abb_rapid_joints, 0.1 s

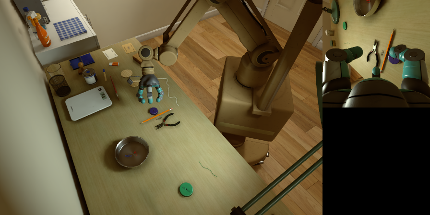R joints -14 42 147 47 94 86, 493 277 857, -24 69 -69, 24 -64 -73, 64, tips 0 -42 117, 37 21 116, -37 21 116. Torso joints 22. Camera 236 893 1608, 20 -60 -77, -96 -27 -4
MoveAbsJ [-14.0,42.3,146.5,46.6,94.0,85.7], vmax, fine, tool0;
g_MoveTo 63.8;
Set_thumb [0.0,-42.4,116.6];
Set_index [36.6,21.1,116.5];
Set_middle [-36.6,21.1,116.5];
Set_torso [21.7];

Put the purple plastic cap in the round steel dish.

MoveAbsJ [-13.7,47.5,150.2,46.5,94.5,85.5], vmax, fine, tool0;
g_MoveTo 65.0;
Set_thumb [0.0,-43.0,116.1];
Set_index [37.7,21.3,116.6];
Set_middle [-37.7,21.3,116.6];
